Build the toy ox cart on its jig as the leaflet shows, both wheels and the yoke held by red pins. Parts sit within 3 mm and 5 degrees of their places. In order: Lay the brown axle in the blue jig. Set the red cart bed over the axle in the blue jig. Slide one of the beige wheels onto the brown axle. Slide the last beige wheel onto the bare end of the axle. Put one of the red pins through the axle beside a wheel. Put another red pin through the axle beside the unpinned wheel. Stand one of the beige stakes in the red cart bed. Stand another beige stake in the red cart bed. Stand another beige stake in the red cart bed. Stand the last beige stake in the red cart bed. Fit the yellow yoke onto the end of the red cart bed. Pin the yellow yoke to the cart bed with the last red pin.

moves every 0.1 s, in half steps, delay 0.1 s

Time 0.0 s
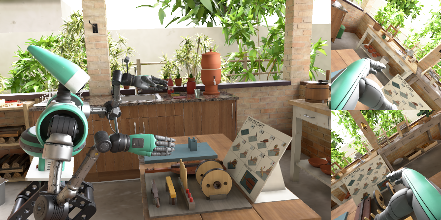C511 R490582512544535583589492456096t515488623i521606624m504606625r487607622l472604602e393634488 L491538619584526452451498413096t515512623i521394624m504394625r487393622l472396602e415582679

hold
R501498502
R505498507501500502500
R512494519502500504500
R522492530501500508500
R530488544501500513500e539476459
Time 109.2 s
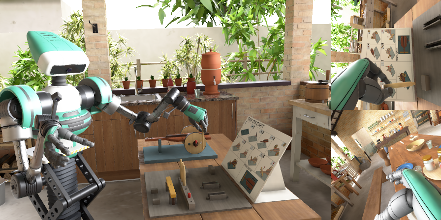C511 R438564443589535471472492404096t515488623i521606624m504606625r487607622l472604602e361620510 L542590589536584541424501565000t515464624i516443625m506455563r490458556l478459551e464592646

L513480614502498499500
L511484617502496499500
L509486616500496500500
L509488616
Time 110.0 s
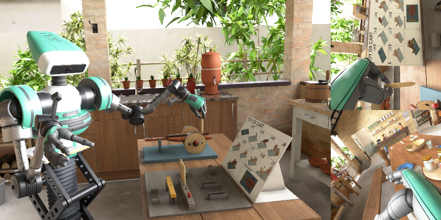C511 R438564443589535471472492404096t515488623i521606624m504606625r487607622l472604602e361620510 L545585635536583542422502563000t515464624i516443625m506455563r490458556l478459551e450590669

L506502615502496499500
L509506616
L509512616503498501500
L511516615
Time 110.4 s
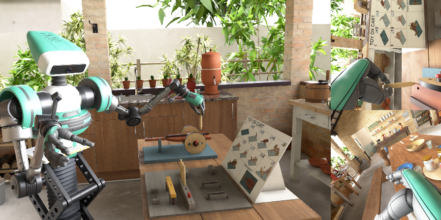C511 R438564443589535471472492404096t515488623i521606624m504606625r487607622l472604602e361620510 L547586658535583543421502561000t515464624i516443625m506455563r490458556l478459551e445591672

L515524609
L518530601500498500500
L518536582
L515540555
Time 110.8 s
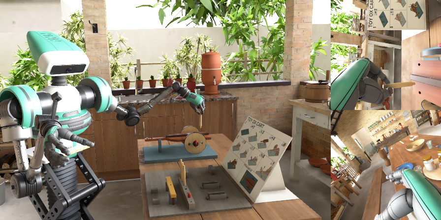C511 R438564443589535471472492404096t515488623i521606624m504606625r487607622l472604602e361620510 L550591680534583543421501561000t515464624i516443625m506455563r490458556l478459551e444591673

L511534530
hold
hold
L499498498
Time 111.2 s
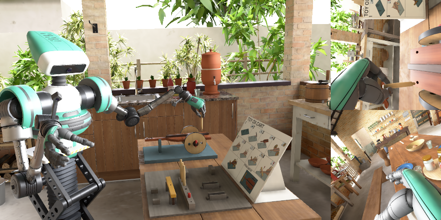C511 R438564443589535471472492404096t515488623i521606624m504606625r487607622l472604602e361620510 L551596685534583543421501561000t515464624i516443625m506455563r490458556l478459551e443592673

hold
hold
L497504499
L497510499499500498500
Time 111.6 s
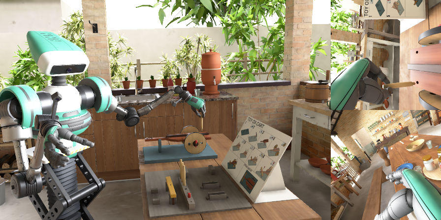C511 R438564443589535471472492404096t515488623i521606624m504606625r487607622l472604602e361620510 L551597685534583544421501561000t515464624i516443625m506455563r490458556l478459551e443592673

L497514499498500496500
L499514498
L499514498
L500514500
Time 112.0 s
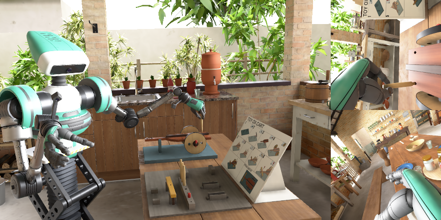C511 R438564443589535471472492404096t515488623i521606624m504606625r487607622l472604602e361620510 L551599685536583543421503561000t515464624i516443625m506455563r490458556l478459551e442594672

L498518501
L498518501
L500512500
L500504500
